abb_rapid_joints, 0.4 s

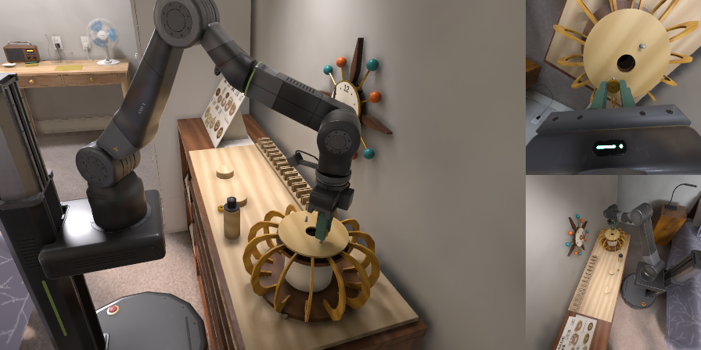R joints 33 43 68 0 70 -165, 508 -368 203, 0 0 -100, 74 67 0, 22. Torso joints 469. Base. Camera 196 -855 655, 28 82 -49, 95 -31 4
MoveAbsJ [32.9,42.6,67.6,0.2,69.8,-165.2], vmax, fine, tool0;
g_MoveTo 22.3;
Set_torso [468.7];
Set_base [0.0,0.0,0.0];

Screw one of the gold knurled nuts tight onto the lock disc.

MoveAbsJ [32.9,42.8,67.9,0.2,69.4,-165.1], vmax, fine, tool0;
g_MoveTo 0.4;
Set_base [-0.1,0.1,0.0];
